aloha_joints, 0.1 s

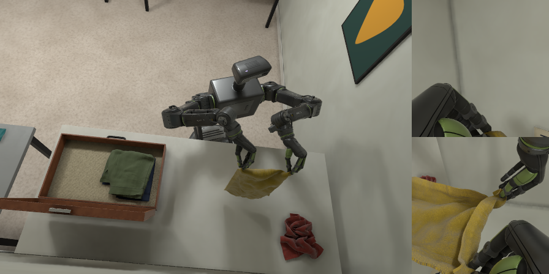R joints 142 42 -91 84 103 -75 -37, 506 -193 537, 69 -29 -66, 36 93 -4, 0, tips 15 39 124, 22 54 127, 5 46 121, -12 47 122, -27 49 110. L joints 127 14 -81 80 51 -87 102, 584 1 538, 68 -28 -68, -70 -51 -49, 0, tips 14 -39 125, 20 -54 126, 1 -50 126, -12 -47 122, -28 -49 109. Torso joints 350. Base. Camera 772 -538 1516, -39 21 -90, 29 95 10
[2.211, 0.239, -1.419, 1.399, 0.888, -1.510, 1.782, 0.00, 0.014, -0.039, 0.125, 0.020, -0.054, 0.126, 0.001, -0.050, 0.126, -0.012, -0.047, 0.122, -0.028, -0.049, 0.109, 2.474, 0.730, -1.581, 1.468, 1.791, -1.309, -0.641, 0.00, 0.015, 0.039, 0.124, 0.022, 0.054, 0.127, 0.005, 0.046, 0.121, -0.012, 0.047, 0.122, -0.027, 0.049, 0.110, 0.350, 0.000, 0.000, 0.000]

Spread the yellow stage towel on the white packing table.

[2.210, 0.245, -1.418, 1.405, 0.888, -1.510, 1.783, 0.00, 0.020, -0.076, 0.106, 0.019, -0.031, 0.115, 0.005, -0.038, 0.119, -0.012, -0.047, 0.122, -0.028, -0.050, 0.109, 2.476, 0.725, -1.581, 1.467, 1.790, -1.309, -0.638, 0.00, 0.020, 0.073, 0.107, 0.019, 0.029, 0.115, 0.004, 0.046, 0.121, -0.012, 0.047, 0.122, -0.027, 0.049, 0.110, 0.350, -0.003, -0.044, -0.054]
